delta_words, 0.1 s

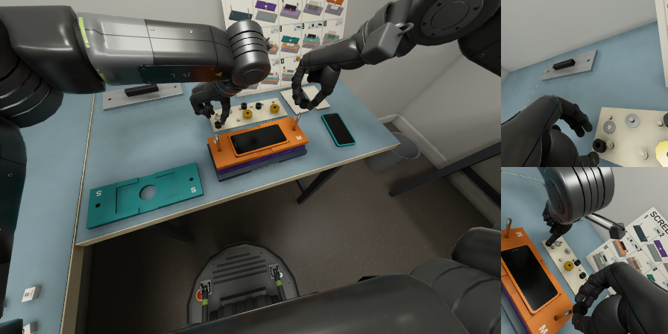R 135 252 313, 0 100 0, -71 0 70, 13, tips 15 33 125, 23 61 126, 6 62 125, -10 42 57, -22 41 52. L -82 349 360, 0 100 0, 87 0 -50, 28, tips 15 -25 124, 23 -68 125, 6 -69 126, -10 -40 66, -21 -39 60. Base. Camera 401, 4 87 49, 100 -4 0

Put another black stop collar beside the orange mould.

R down 3 close 13t501507498i499497499m500497499r500500500l500500500 L down 4 open 1t500500500i500500500m500500500l501500500 B500500500
